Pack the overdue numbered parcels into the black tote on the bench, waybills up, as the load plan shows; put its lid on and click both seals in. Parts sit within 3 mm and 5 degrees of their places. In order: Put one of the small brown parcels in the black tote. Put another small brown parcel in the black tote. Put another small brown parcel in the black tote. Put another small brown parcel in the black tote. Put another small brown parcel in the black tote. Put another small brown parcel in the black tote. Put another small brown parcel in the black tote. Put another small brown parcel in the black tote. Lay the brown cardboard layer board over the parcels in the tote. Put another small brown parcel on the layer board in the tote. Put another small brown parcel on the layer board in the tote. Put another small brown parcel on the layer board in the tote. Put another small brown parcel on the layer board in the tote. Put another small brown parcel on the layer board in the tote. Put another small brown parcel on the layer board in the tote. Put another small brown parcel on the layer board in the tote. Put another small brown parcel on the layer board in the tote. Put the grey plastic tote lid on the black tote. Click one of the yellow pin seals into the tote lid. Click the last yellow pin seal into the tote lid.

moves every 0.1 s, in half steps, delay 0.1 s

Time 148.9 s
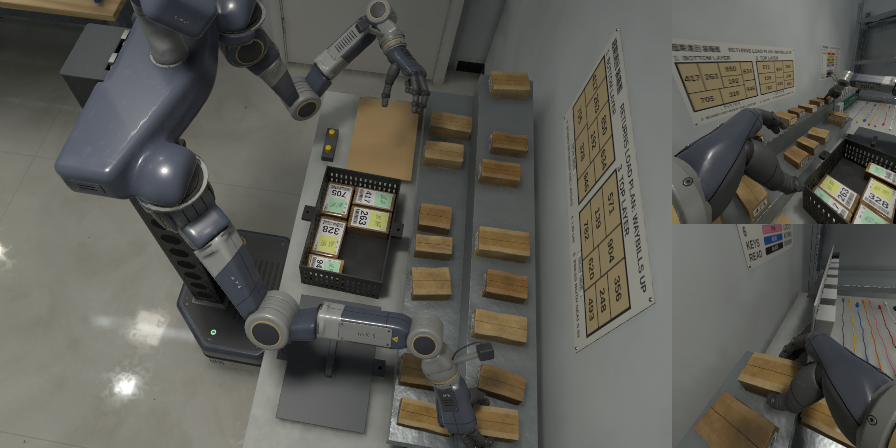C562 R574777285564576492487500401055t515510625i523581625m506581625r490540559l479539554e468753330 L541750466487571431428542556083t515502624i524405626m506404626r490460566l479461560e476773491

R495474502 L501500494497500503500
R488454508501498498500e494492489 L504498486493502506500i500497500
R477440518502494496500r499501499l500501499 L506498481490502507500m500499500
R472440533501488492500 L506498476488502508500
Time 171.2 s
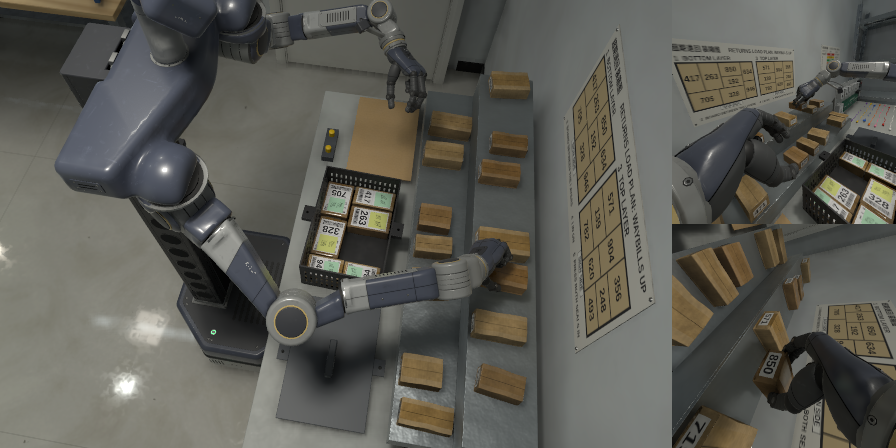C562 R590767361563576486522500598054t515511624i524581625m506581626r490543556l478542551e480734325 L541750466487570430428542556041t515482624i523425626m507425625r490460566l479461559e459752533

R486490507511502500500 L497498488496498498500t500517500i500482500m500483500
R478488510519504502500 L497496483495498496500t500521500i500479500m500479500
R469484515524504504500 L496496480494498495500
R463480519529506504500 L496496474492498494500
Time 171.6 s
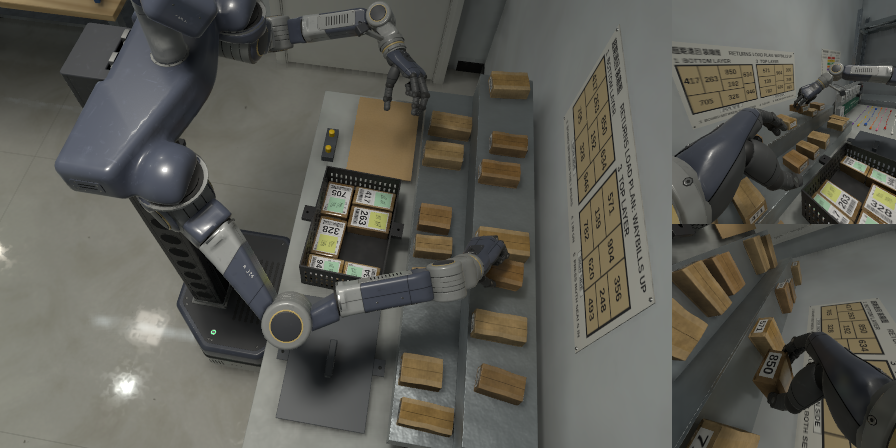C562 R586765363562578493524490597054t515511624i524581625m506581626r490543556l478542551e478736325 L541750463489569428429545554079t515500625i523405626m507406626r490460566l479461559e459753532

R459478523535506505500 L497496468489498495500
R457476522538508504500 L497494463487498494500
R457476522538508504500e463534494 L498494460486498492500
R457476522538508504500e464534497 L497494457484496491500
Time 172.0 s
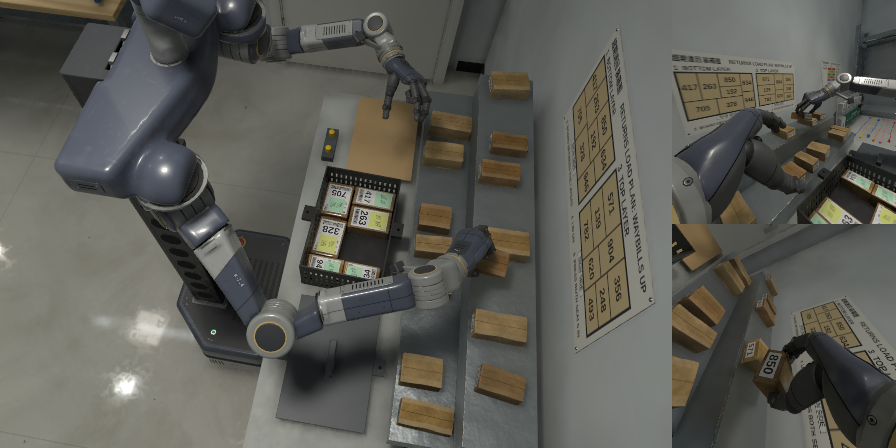C562 R578760369559580510530467589054t515511624i524581625m506581626r490543556l478542551e470743323 L541749456493563422430553548087t515504624i523402626m507402625r490460566l479461559e458758527

R457478522538506504500e463536503 L496494455483496490500
R456478524538506504500 L495492452483496490500
R456478524537508506500 L497494453484496491500e494526464
R456480524537508506500 L496494455484496491500e494524464
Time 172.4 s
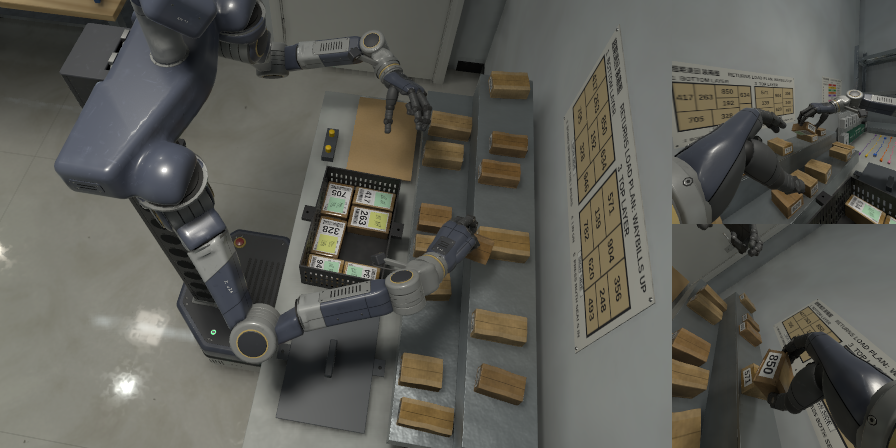C562 R569756375557576530536444575054t515511624i524581625m506581626r490543556l478542551e461751323 L541747446500552415433563539087t515504624i523402626m507402625r490460566l479461559e456765519

R456480524538506504500 L496494455484496491500e494526460
R458478525538506504500 L497494453482496492500e495526456
R458480525535506505500 L497494453482496492500
R456480524535508505500 L497494453484496491500
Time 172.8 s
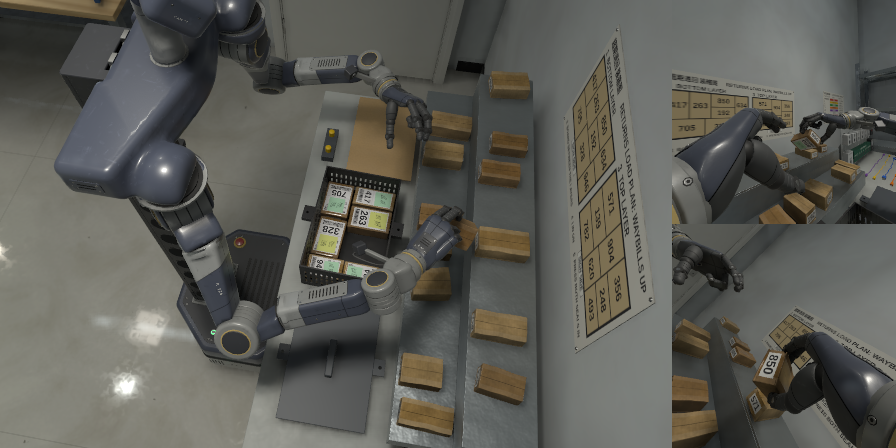C562 R560751381557568547542427554054t515511624i524581625m506581626r490543556l478542551e452761327 L542746435505541409437572529087t515504624i523402626m507402625r490460566l479461559e455771511

R456480524538508504500 L497494453484496491500
R455480526538506504500 L496494455483496490500
R457482527538506504500 L496496455483496490500
R457482527538508504500 L499494453484496491500
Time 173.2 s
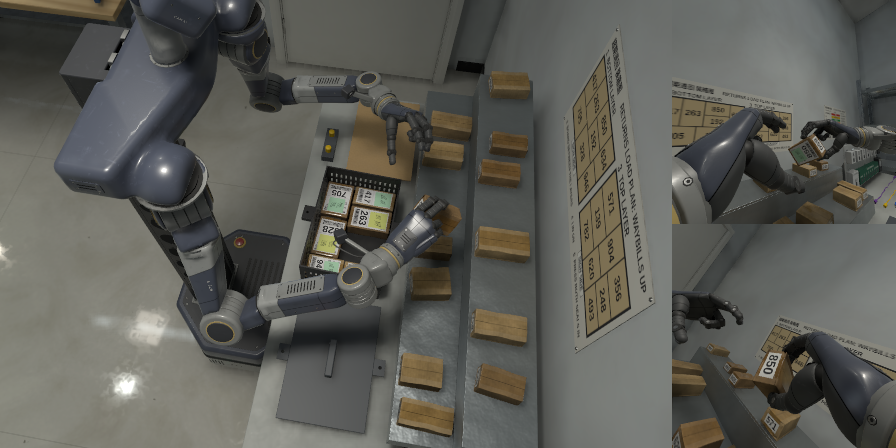C562 R550746386558554561547417530054t515511624i524581625m506581626r490543556l478542551e441770337 L542744425511529405441579518087t515504624i523402626m507402625r490460566l479461559e453776500

R457482527535508505500e453530566 L499494453484496493500
R458482525535506505500e456526570 L496496459484496493500
R462482522531504503500 L496496465486496492500
R475488517521502503500 L496496474492498494500
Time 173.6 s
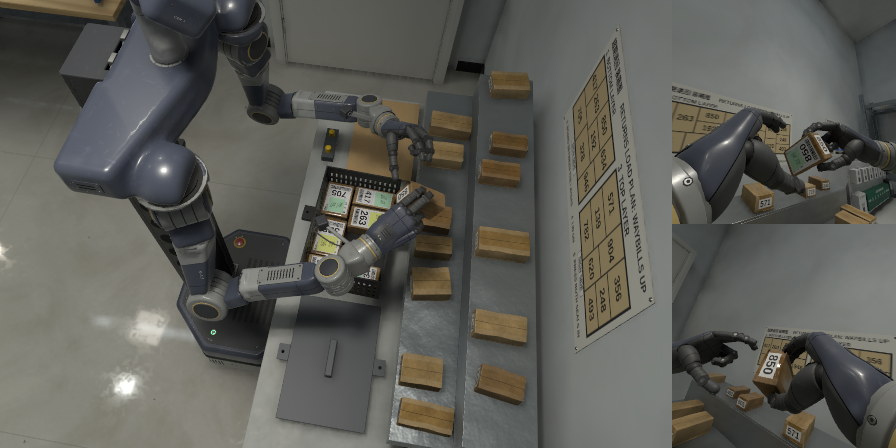C562 R542742392560538571551414503054t515511624i524581625m506581626r490543556l478542551e431777352 L542743415515517403446584506087t515504624i523402626m507402625r490460566l479461559e453778491

R488494508508502501500 L498496486495500498500
R495498502
L498500499
hold
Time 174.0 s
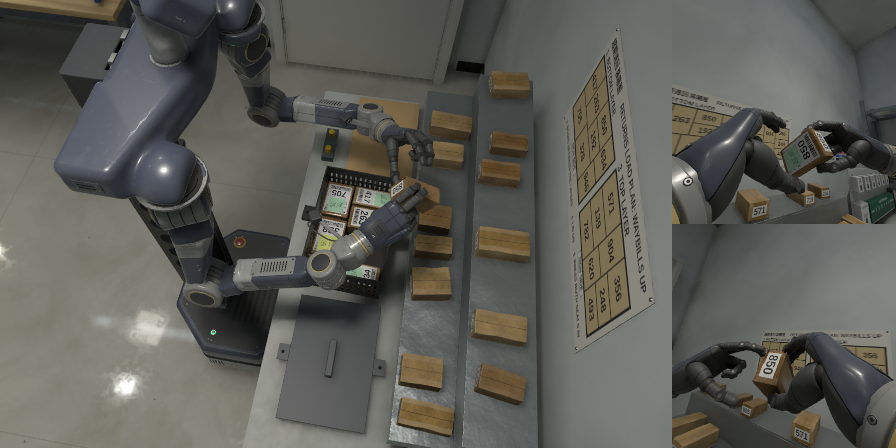C562 R540741394560534572552415497054t515511624i524581625m506581626r490543556l478542551e427779361 L542742412515513402448585503087t515504624i523402626m507402625r490460566l479461559e453779490

hold
Rt502516498i499493500m500492498
hold
hold
R496500498 L497498501
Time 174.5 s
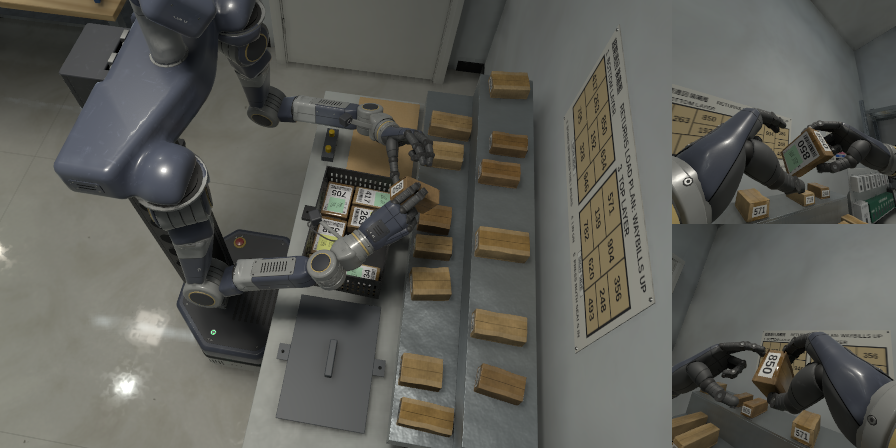C562 R539741394560534572552415497054t515511624i524581625m506580625r490543556l478542551e427779361 L542742412515513402448585503087t515504624i523402626m507402625r490460566l479461559e453779490

hold
hold
hold
Rt500514499 L499502467t500492500i500507500m500508500
L503504435498502499500t500488500i500510500m500512500
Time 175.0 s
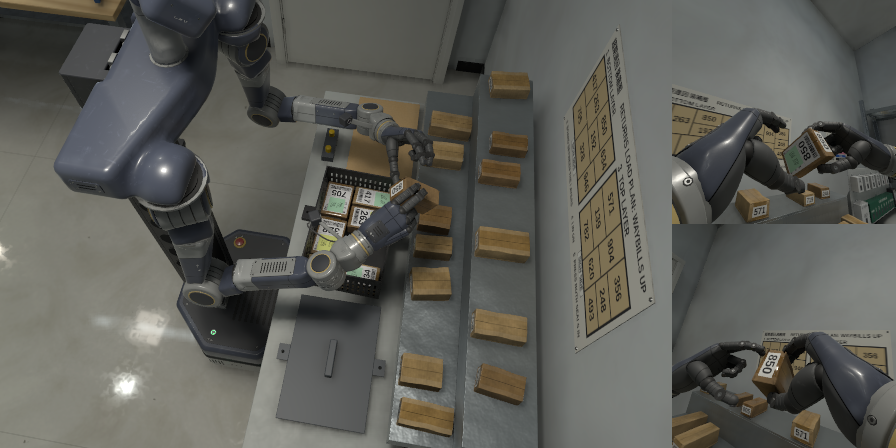C562 R539741393560534572552415497054t515511624i524581625m506580625r490543556l478542551e427779361 L542742412515513402448585503087t515504624i523402626m507402625r490460566l479461559e453779490

Ri500494500m500494499 L502504442t500489500i500510500m500512500
Rt500513499 L501502468t500490500i500510500m500512500
Lt500490500i500510500m500511500
R497498503 Lt500491500i500509500m500501500
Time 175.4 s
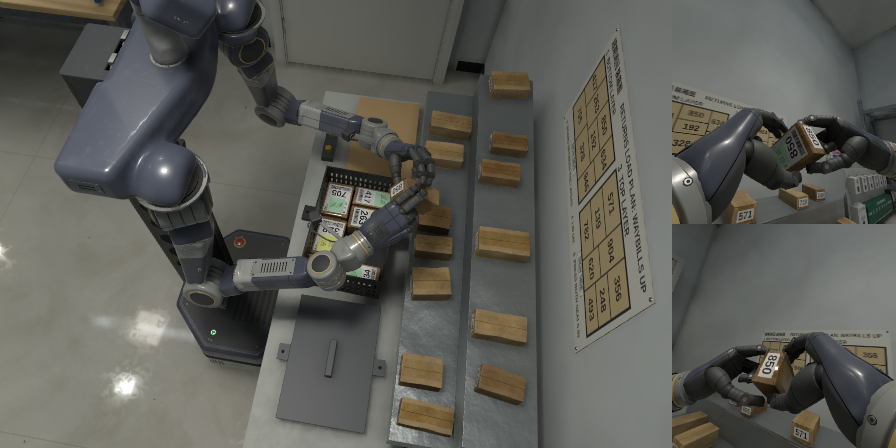C562 R539741393560534572552415497055t515511624i524580626m506580625r490543556l478542551e427779361 L543743401514512402448585503061t515492625i523415626m507416625r490460566l479461559e459778489

Lt500499500i500497500m500501500
Lt501495500i500498500m500503499r500499498l500500498
Lt501492499i500501499m499506498r500500497
Ll501500497
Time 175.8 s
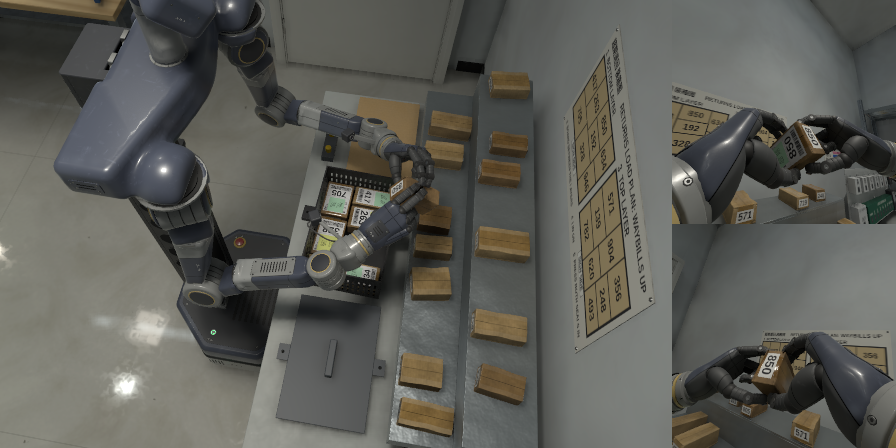C562 R539741394560534572552415497055t515511624i524580626m506580625r490543556l478542551e427779361 L543743401514512402448585503057t515489625i523416626m507417626r490460565l479461559e459778489

Lt500489499i500505500m500508499r500500497
Li500506500m500509499r500500497l501500498
R497498501501500498500 Ll500500498
Lt501489499r499500497l500500498
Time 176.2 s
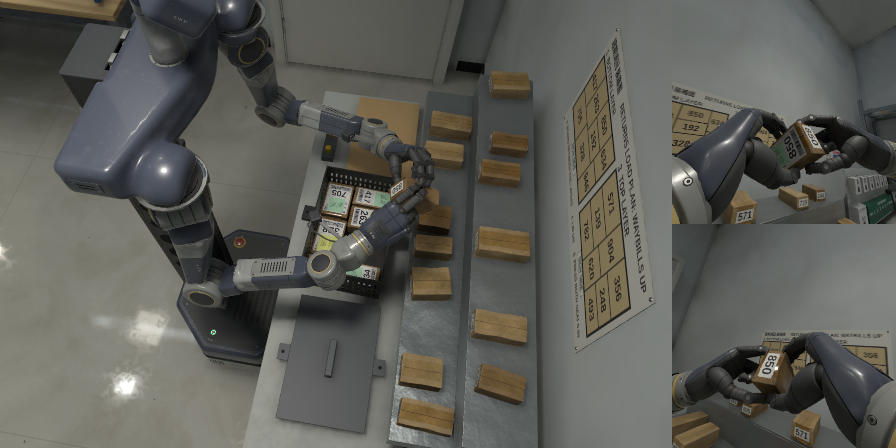C562 R539741394560534572552415497055t515510624i524580626m506580625r490543556l478542551e427779361 L543743401514512402448585503055t515488624i524418626m506419625r491460561l479460555e459778489

hold
Rt501510499i499496499m500496499 Lt501488499r500499497l500499498
Rt500503500i500499500m500499500
Rt500499500i500501500m500501500
Rt500498500i500502500m500502500 Lr499499499l500499499
Rt500497500i500503500m500504500
Rt500496500i500505500m500505500
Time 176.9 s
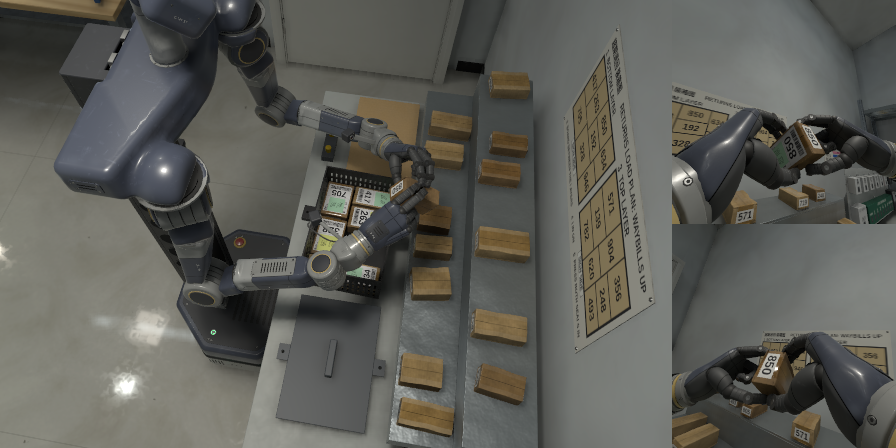C562 R539741394560534572552414497058t515508624i524581626m506581625r490543556l478542551e427779361 L543743401514512402448585503055t515488624i524418626m506419625r490459557l479459552e459778489

Rt500491500i500510500m500510500r500500503l500499504 Lr500499499l500499499
Rt500495500r500499504l500499503
Rr500498507l501498505
Rr500499504l500500503
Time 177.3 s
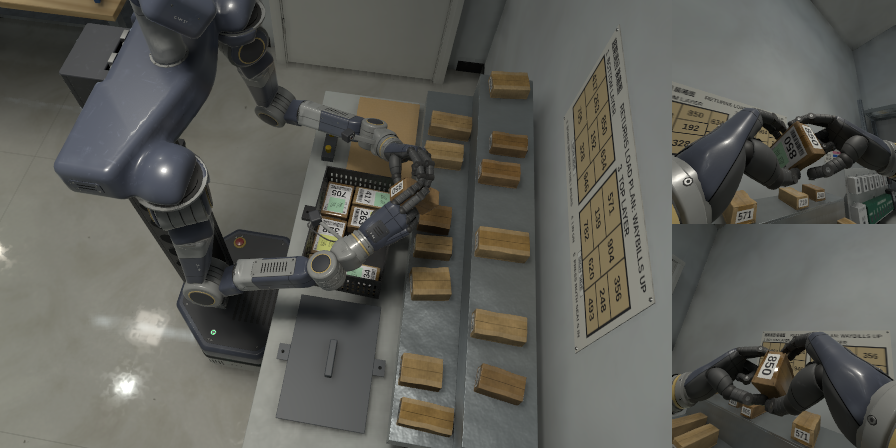C562 R539741394560534572552414497075t515501624i524591626m506591626r490542559l478541553e427779361 L543743401514512402448585503055t515489624i524418626m506419625r490458556l478458551e459778489

R495498496r500501503l500500503
R490496478r500500502l500500503
R484492458r500500502l500500502
R476490437 L497498503
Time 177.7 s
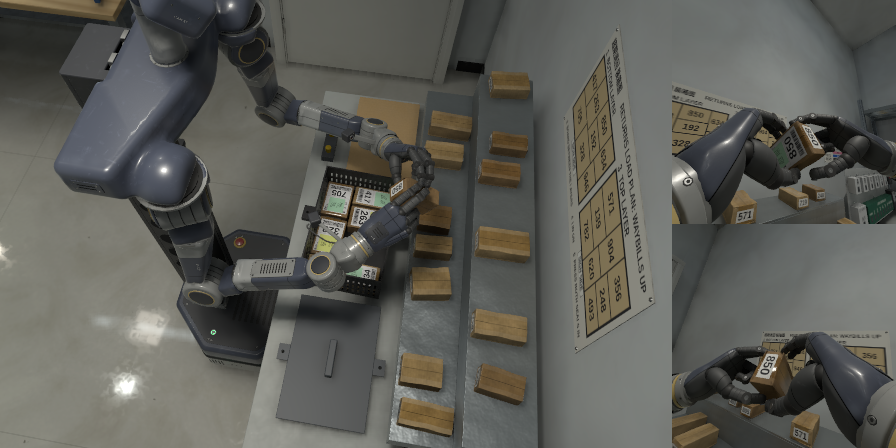C562 R539741392560534572552414497076t515501624i524592626m507592625r490542563l478540557e427779361 L543743401514512402448585503055t515489624i524418626m506419625r490458556l478458551e459778489

R472490426499498502500r500499501l501500501 L498500505501502498500
R471498428497494512500r500499501e497492457 L494508504505512489500e525492518
R472510435492492523500e498486436 L492514503507520479500e543484526
R474516440490490528500r500500501l500499501 L492518503509524475500
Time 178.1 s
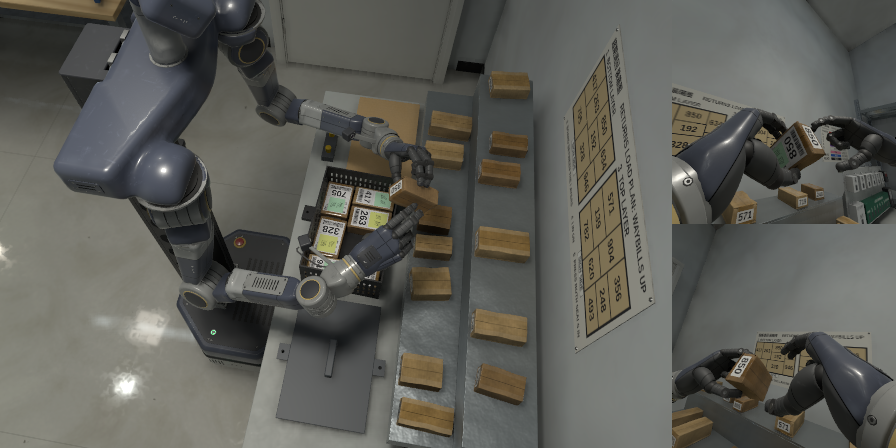C562 R534739377558536573554416499076t515501624i524592626m506592625r490541565l479540559e426779358 L542744402511514402451587506055t515489624i524418626m506419625r490458556l478458551e461777491

R473518444489488530500 L490518502510524474500
R472518446489486530500 L488518501510524474500
R473518444488486532500 L487518501510526474500
R474518445488488532500 L487518501510526474500
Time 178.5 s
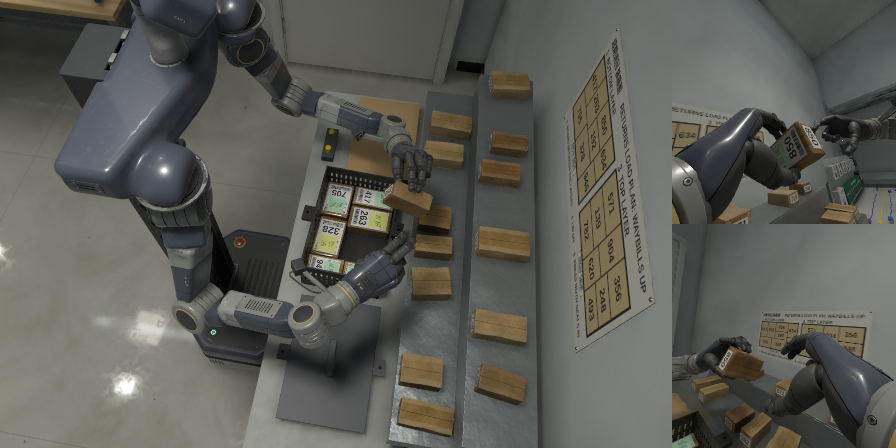C562 R527744364542554573571430510076t515501624i524592626m506592625r490540566l479539560e425774342 L540749402497520402471594520055t515489624i524418626m506419625r490458556l478458551e472773495

R474518447489488530500e500456428 L488518501510524474500
R474518447491488531500e500454432 L488518501510524474500
R474516451490488528500e505456441 L488516501509526475500
R484510471493492516500e505472465 L489516500509526475500
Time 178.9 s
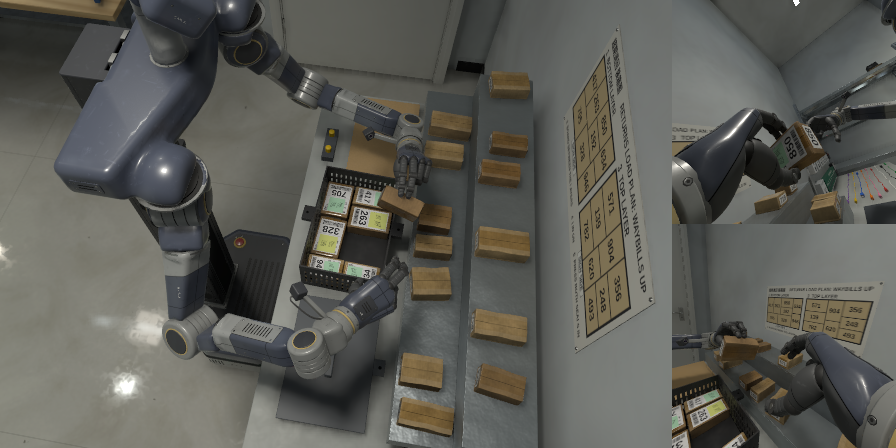C562 R521749351520567571584451523076t515501624i524592626m506592625r490540566l479539560e425765327 L537753402483529406495595530055t515489624i524418626m506419625r490458556l478458551e483768497

R493502490 L489518500510524474500
R497498503499500502500 L487518501510524474500
R498498504 L486518502510524474500
L487516501510524474500e547462488
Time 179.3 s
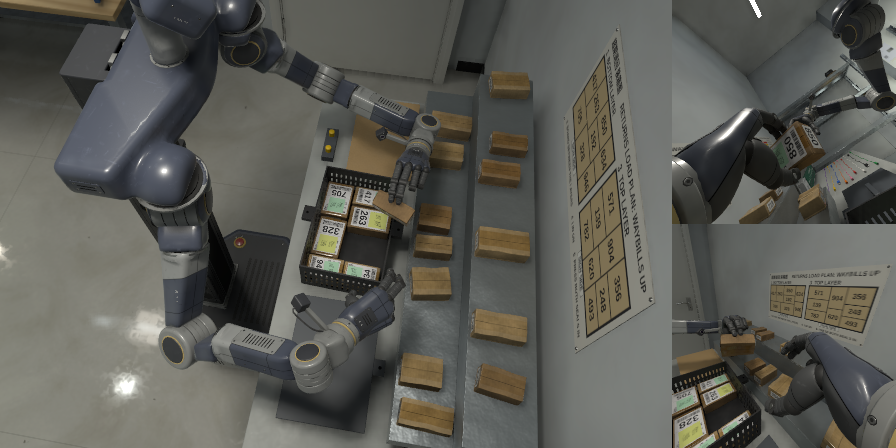C562 R519750347512571570587458527076t515501624i524592626m506592625r490540566l479539560e426762323 L535758402473540413519591536055t515489624i524418626m506419625r490458556l478458551e493761495

L487516499510526474500t499488499r500499500
L487518499509526475500
L487518501511524476500
L487516501510524474500
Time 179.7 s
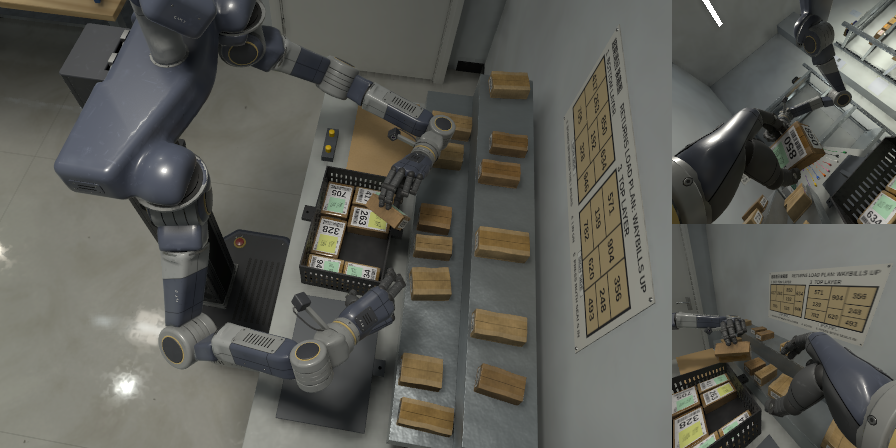C562 R519750347512571570587458527076t515501624i524592626m506592625r490540566l479539560e426761322 L532763402466552422543583536055t515489624i524419626m506419625r490457556l478458551e502753492

L487516501510524474500
L485518500510524474500
L485518500510524474500
L485516500510526474500
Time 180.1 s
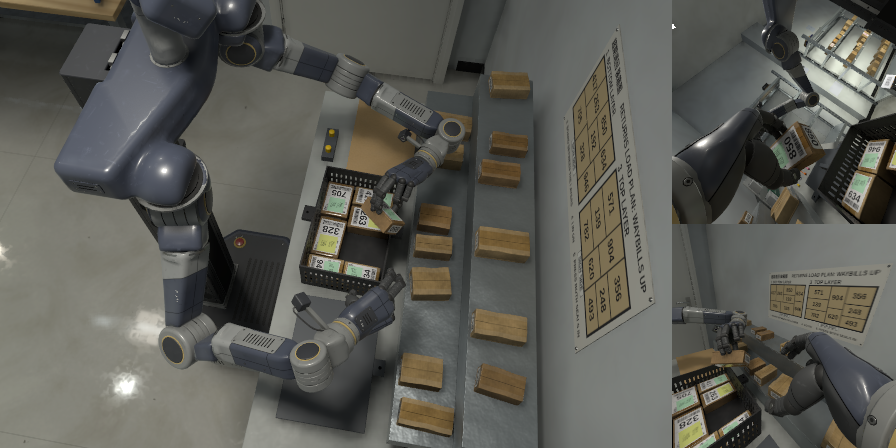C562 R519750347512571570587458527076t515501624i524592626m506592625r490540566l479539560e426761323 L529767402464565433565569532055t515489624i524419626m506419625r490457556l478458551e508747488

L485516500509526475500e523466478
L485516500509524475500
L485518500510524474500
L485518500510524474500
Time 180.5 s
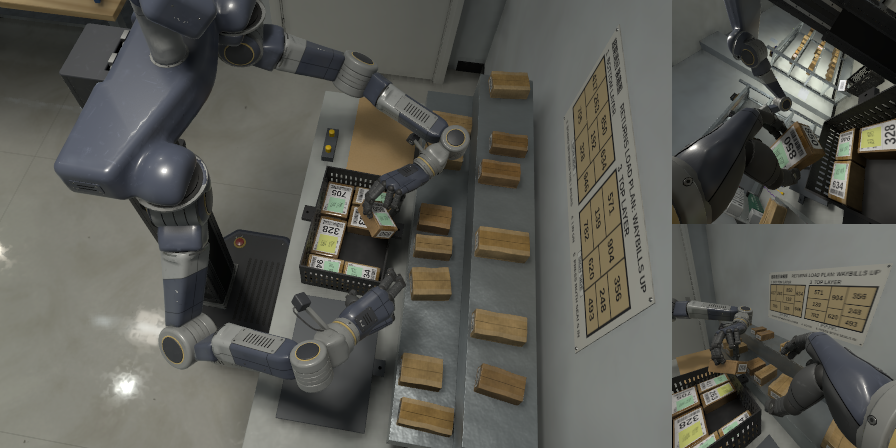C562 R519750347512571570587458527076t515501624i524592626m506592625r490540566l479539560e426761323 L527772402466576445582553522055t515489624i524419626m506419625r490457556l478458551e512741484

L485516500510524474500
L485516500510524474500
L483518499510524474500
L482518501509524475500
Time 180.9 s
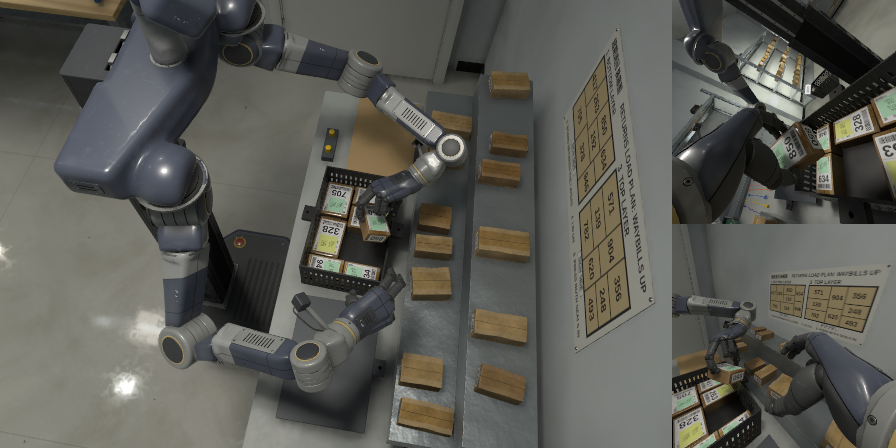C562 R519750347512571570587458527076t515501624i524592626m506592625r490540566l479539560e426761323 L524776402473586456594534509055t515489624i524419626m506419625r490457556l478458551e515737480

L484518502509524475500
L484518502511524474500e510478483
L485518500510524474500e510478483
L485524500508522477500e506486483
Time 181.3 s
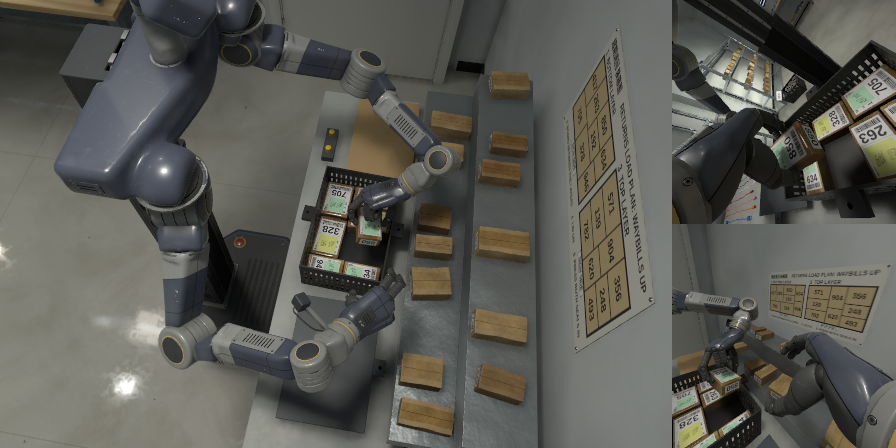C562 R519750347512571570587458527076t515501624i524592626m506592625r490540566l479539560e426762323 L521781402483593468599516493055t515489624i524419626m506419625r490457556l478458551e517733477

L487534501506520481500
L491550500504514486500
L497566503503506493500
L501572503502502496500
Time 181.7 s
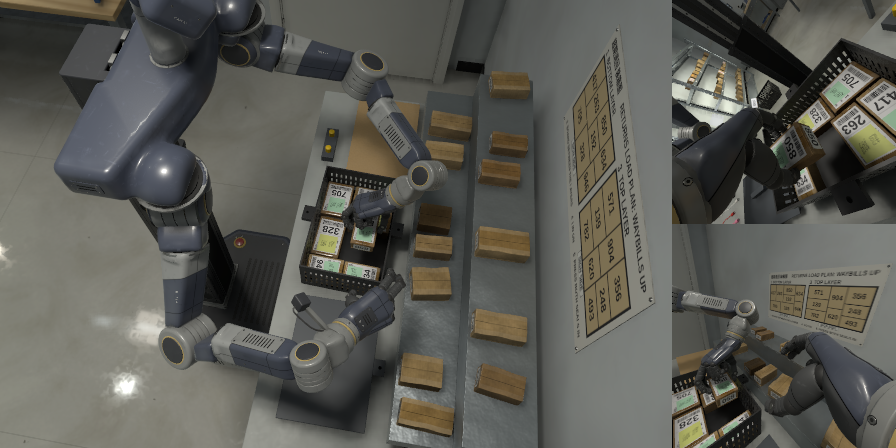C562 R519750347513571570587458527076t515501624i524592626m506592625r490540566l479539560e426762322 L519789401493596474598502479055t515489624i524419626m506419625r490457556l478458551e517733473

L501570503e488522482
L499546502e493512486
L497520501e497504492
hold
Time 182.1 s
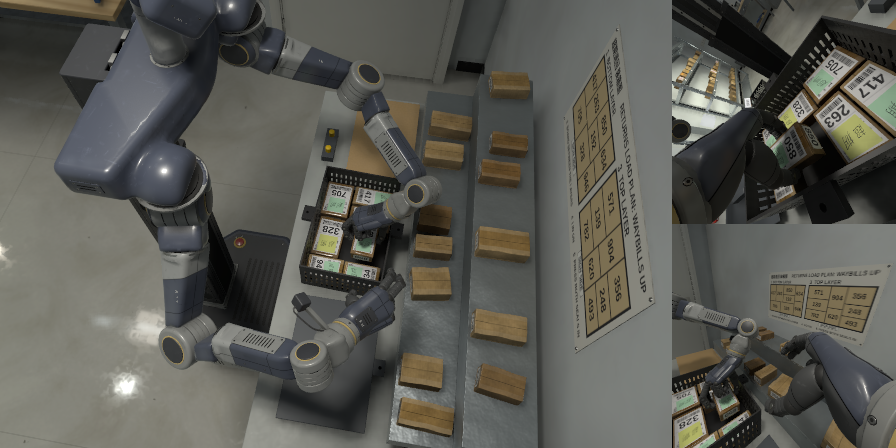C562 R519750347512571570587458527076t515501624i524592626m506592625r490540566l479539560e426761323 L520803401494597475598501478055t515489624i524419626m506419625r490457556l478458551e515737470

L498500504
hold
L499498502
hold
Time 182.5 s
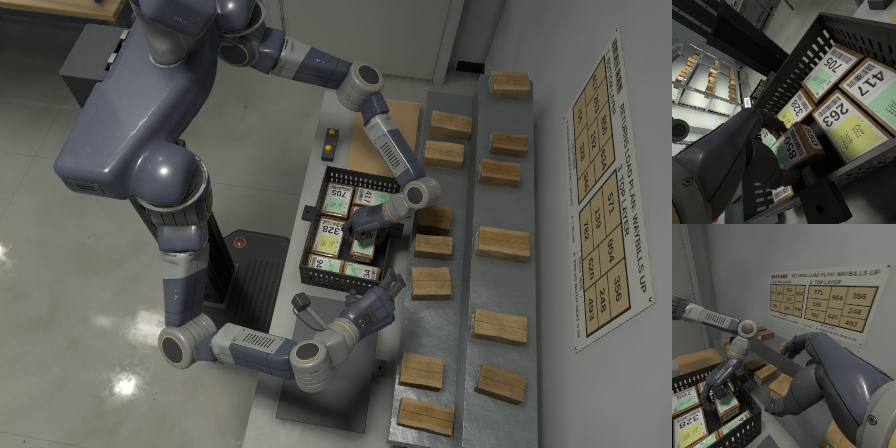C562 R519750347512571570587458527076t515501624i524592626m506592625r490540566l479539560e426761323 L520805401494597475598501478055t515489624i524419626m506419625r490457556l478458551e514738470

hold
R498498504
L498496504
R498500505
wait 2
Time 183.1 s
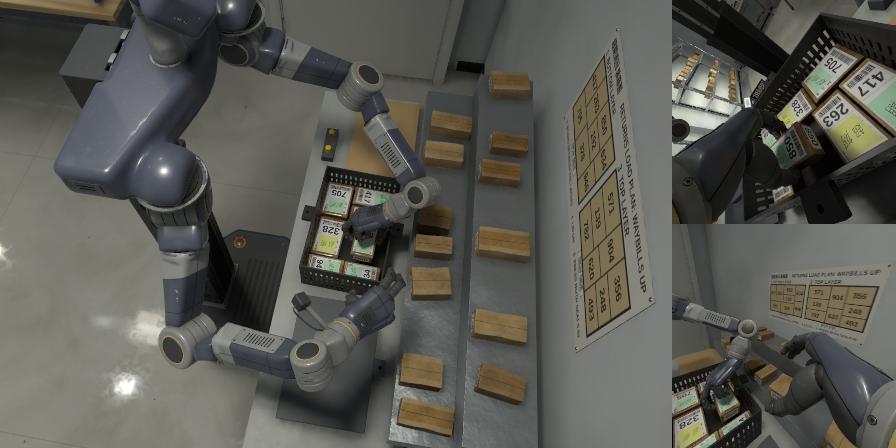C562 R519751347512571570587458527076t515501624i524592626m506592625r490540566l479539560e426762323 L520804401494597475598501478055t515489624i524419626m506419625r490457556l478458551e515737470

R499498502
L500500504498500499500t501485499i499505500m500509499
L503504508494500499500t501485498i499506499
L503512508
L500524504
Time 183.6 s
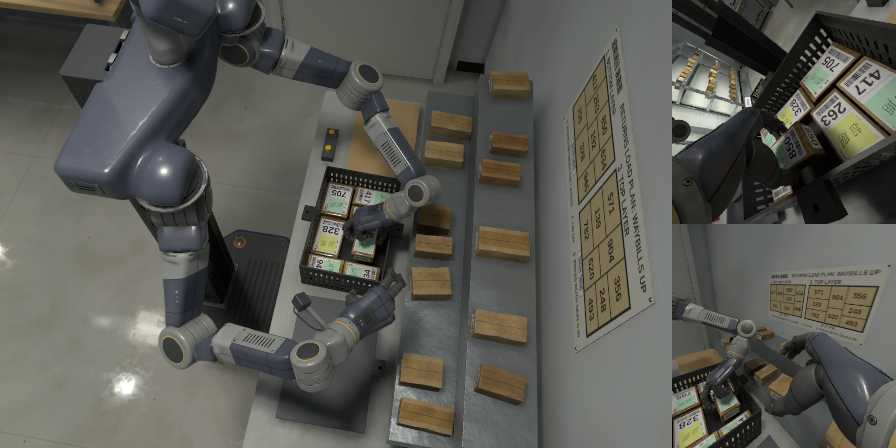C562 R519751347513571570587458527076t515501624i524592626m506592625r490540566l479539560e426762323 L521805402494596473598500478054t515488624i523419625m507419626r490457556l478458551e514738471

L499532502m500509498
L497536501
L498534504
L498534504
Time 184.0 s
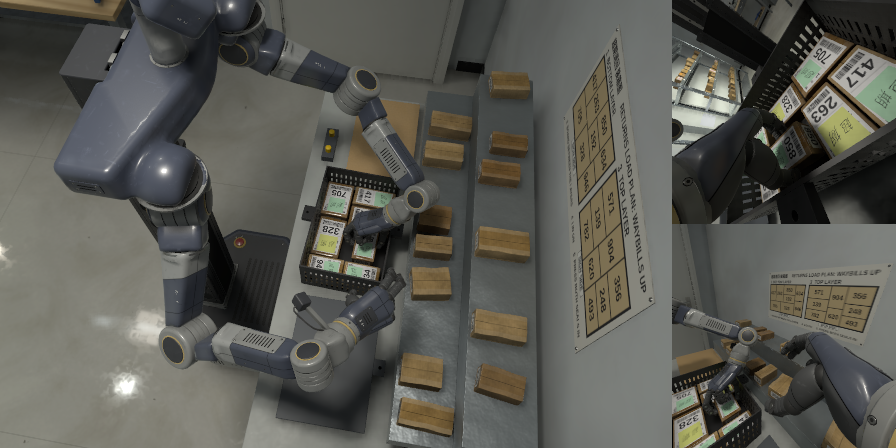C562 R519751347513571570587458527076t515501624i524592626m506592625r490540566l479539560e426762323 L521812402494596473598500478054t515489624i523419625m507419626r490457556l478458551e513741469

L498528504
L499518502
L497508501
hold
